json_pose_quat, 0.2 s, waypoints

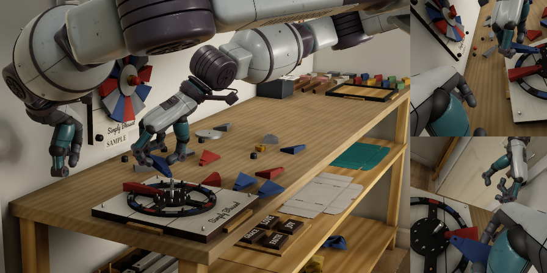R 629 267 71, 16 2 -99, 33 94 7, 18, tips 24 31 134, 26 83 135, 9 55 79. L 673 482 95, 0 0 -100, -61 79 0, 25, tips 24 -26 134, 25 -90 135, 9 -54 92. Base. Camera -402 1255 531, 65 -72 -27, -74 -67 2
{"right": {"position": [0.629, 0.267, 0.071], "rotation": [0.079, 0.167, 0.983, 0.022], "gripper": 0.018, "thumb": [0.024, 0.031, 0.134], "index": [0.026, 0.083, 0.135], "middle": [0.009, 0.055, 0.079]}, "left": {"position": [0.673, 0.482, 0.095], "rotation": [0.001, -0.322, 0.947, 0.001], "gripper": 0.025, "thumb": [0.024, -0.026, 0.134], "index": [0.025, -0.090, 0.135], "middle": [0.009, -0.054, 0.092]}, "base": [0.000, 0.000, 0.000]}

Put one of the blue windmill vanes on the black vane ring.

{"right": {"position": [0.628, 0.280, 0.054], "rotation": [0.079, 0.143, 0.986, 0.030], "gripper": 0.003, "thumb": [0.025, 0.049, 0.126], "index": [0.029, 0.067, 0.128]}, "left": {"position": [0.672, 0.482, 0.094], "thumb": [0.024, -0.026, 0.133]}}
